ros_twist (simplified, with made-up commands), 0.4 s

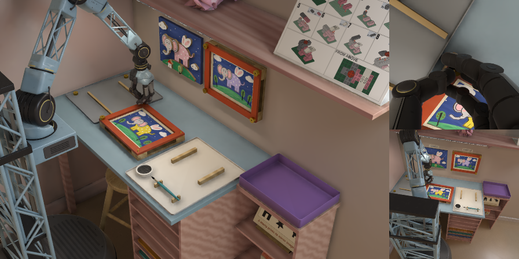R 662 129 73, -1 1 -100, 45 -89 -1, 8, tips 0 -10 171, 30 -11 171, 0 21 179, -30 -7 172. Base. Camera -567 -1776 1482, 52 63 -58, 77 -64 0

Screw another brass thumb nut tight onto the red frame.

twist: {linear: {x: -0.001, y: 0.001, z: 0.000}, angular: {x: 0.00, y: 0.01, z: -1.21}}
gripper: {position: 0.000}
thumb: {thumb_x: 0.000, thumb_y: 0.000, thumb_z: 0.000}
index: {index_x: 0.000, index_y: 0.000, index_z: 0.000}
middle: {middle_x: 0.000, middle_y: 0.000, middle_z: 0.000}
ring: {ring_x: 0.000, ring_y: 0.000, ring_z: 0.000}
cmd_vel: {linear: {x: 0.000, y: 0.000}, angular: {z: 0.000}}
